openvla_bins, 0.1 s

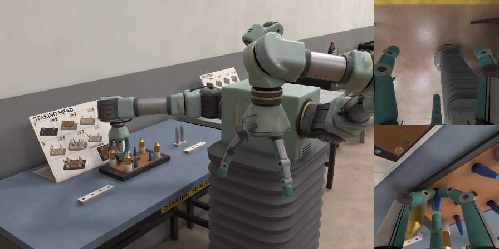R -302 149 1732, 2 95 30, 97 5 -23, 8, tips 0 -12 145, 11 5 145, -11 6 144. L 156 100 786, 2 95 30, -99 -2 14, 142, tips 0 82 147, 71 -41 147, -71 -41 147. Base. Camera 698, -2 -95 -30

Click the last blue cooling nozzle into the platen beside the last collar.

128 129 128 128 128 128 10 128 128 128 128 128 128 128 128 128 128 128 128 128 128 128 255 128 128 128 128 128 128 128 128 128 128 128 128
